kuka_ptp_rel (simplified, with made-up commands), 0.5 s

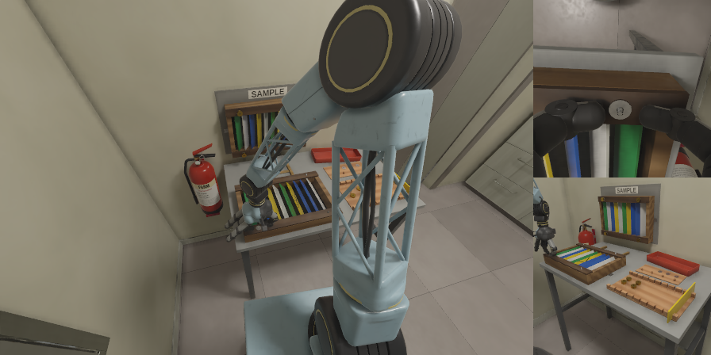R joints 2 20 26 136 -19 26 -56, 463 162 66, 0 1 -100, -10 99 1, 30, tips 0 -28 158, 30 125 157, 0 26 161, -30 124 157. Torso joints 487. Base. Camera 21 191 796, 71 -10 -70, -15 -99 0

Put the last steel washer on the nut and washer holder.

PTP_REL {A1 -0.22, A2 0.36, A3 -0.28, A4 0.00, A5 -0.38, A6 -0.32, A7 0.29}
GRIP(23.5)
SET_thumb({thumb_x 0.0, thumb_y 3.7, thumb_z -0.2})
SET_middle({middle_x 0.0, middle_y -4.6, middle_z -0.4})
